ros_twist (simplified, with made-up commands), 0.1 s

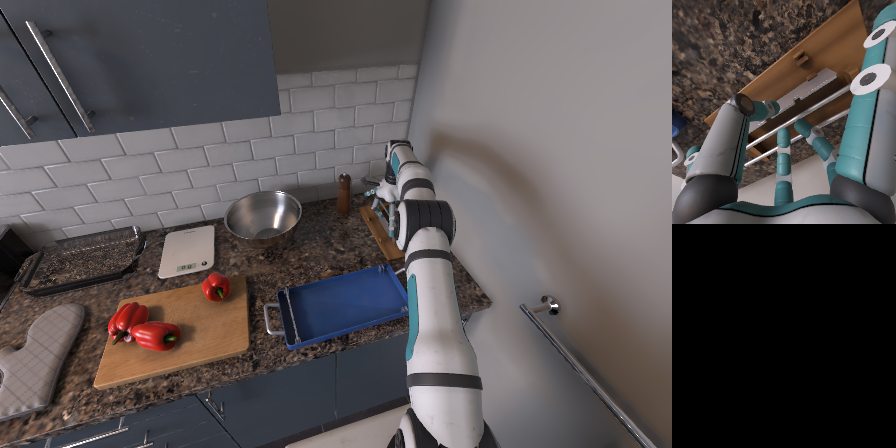R 770 -245 995, 4 1 -100, 1 -100 -1, 28, tips 0 -22 146, 112 -36 130, 13 18 146, -13 18 147, -113 -37 129. Base. Head -16 41. Camera 25 162 1678, 72 -21 -66, -28 -96 0

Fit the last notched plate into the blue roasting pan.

twist: {linear: {x: -0.001, y: 0.006, z: -0.027}, angular: {x: -0.05, y: -0.02, z: 0.00}}
gripper: {position: 0.027}
thumb: {thumb_x: 0.000, thumb_y: 0.000, thumb_z: 0.000}
index: {index_x: 0.000, index_y: 0.000, index_z: 0.000}
middle: {middle_x: -0.010, middle_y: -0.011, middle_z: 0.000}
ring: {ring_x: 0.015, ring_y: -0.018, ring_z: 0.000}
little: {little_x: 0.000, little_y: 0.000, little_z: 0.000}
cmd_vel: {linear: {x: 0.000, y: 0.000}, angular: {z: 0.00}}
head: {pan: 0.00, tilt: 0.00}
